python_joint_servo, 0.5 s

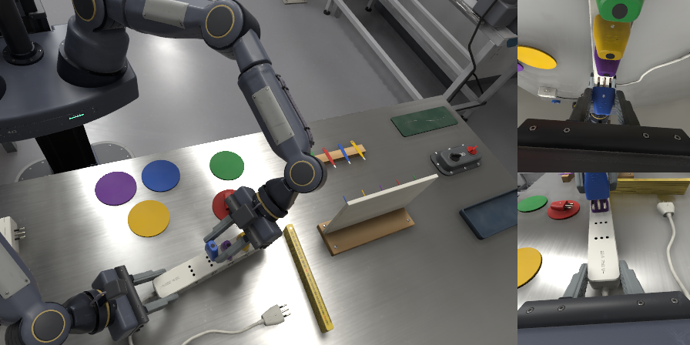R joints -8 84 -5 36 48 66 72, 658 93 875, -3 85 -53, 100 4 0, 44. L joints 23 65 25 42 5 79 80, 654 201 949, 3 -75 -67, 100 4 0, 35. Torso joints 535. Camera 849 43 1589, -40 41 -82, 50 85 19
right.servo_j([-0.138, 1.470, -0.087, 0.625, 0.839, 1.152, 1.263])
right.gripper.move(0.044)
left.servo_j([0.403, 1.131, 0.443, 0.740, 0.092, 1.373, 1.393])
left.gripper.move(0.035)
torso.move(0.535)

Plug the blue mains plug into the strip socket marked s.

right.servo_j([-0.137, 1.471, -0.086, 0.623, 0.839, 1.155, 1.263])
right.gripper.move(0.034)
left.servo_j([0.431, 1.185, 0.478, 0.741, 0.047, 1.335, 1.373])
left.gripper.move(0.025)
